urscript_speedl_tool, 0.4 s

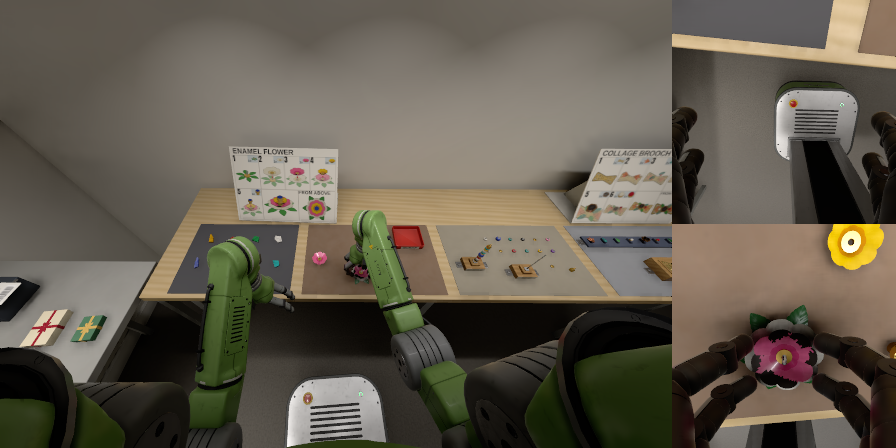R 89 713 370, 0 100 0, 100 0 -9, 45, tips 18 -30 147, 18 30 147, -18 31 147, -18 -31 146. L -201 639 223, 0 100 0, 100 0 6, 126, tips 18 74 147, 18 -74 147, -18 -74 147, -18 74 147. Base. Camera 742, 0 78 63, 100 0 0

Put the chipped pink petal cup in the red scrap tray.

speedl(in_tool([0.000, 0.000, 0.000, 0.00, 0.00, 0.00]), a=5) # right
rq_move(204) # right
set_thumb([0.000, 0.013, -0.002]) # right
set_index([0.000, -0.010, -0.002]) # right
set_middle([0.000, -0.014, -0.002]) # right
set_ring([0.000, 0.010, -0.002]) # right
speedl(in_tool([0.000, 0.000, 0.000, 0.00, 0.00, 0.00]), a=5) # left
rq_move(0) # left
set_thumb([0.000, 0.000, 0.000]) # left
set_index([0.000, 0.000, 0.000]) # left
set_middle([0.000, 0.000, 0.000]) # left
set_ring([0.000, 0.000, 0.000]) # left
set_base([0.000, 0.000, 0.000])
